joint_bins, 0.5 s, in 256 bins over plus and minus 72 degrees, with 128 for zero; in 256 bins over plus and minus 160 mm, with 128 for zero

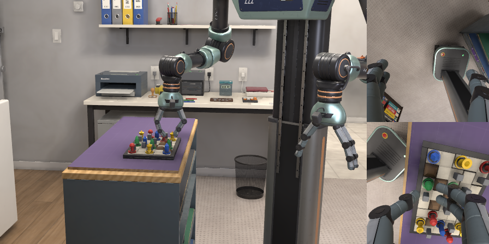R joints -31 17 118 13 -85 47, 257 -301 87, 3 -2 -100, 77 -63 4, 26, tips 0 -22 145, 12 21 146, -12 21 147. L joints -21 19 119 18 -96 99, 302 300 128, 0 0 -100, 0 -100 0, 126, tips 0 75 145, 12 -74 147, -12 -74 147. Torso joints 945. Base. Camera 1390 787 464, -73 -66 -21, -67 74 1

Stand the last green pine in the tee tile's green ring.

129 129 130 129 125 129 64 128 124 128 128 131 128 128 131 128 128 128 128 128 128 128 255 128 128 128 128 128 128 128 128 128 128 128 128 128
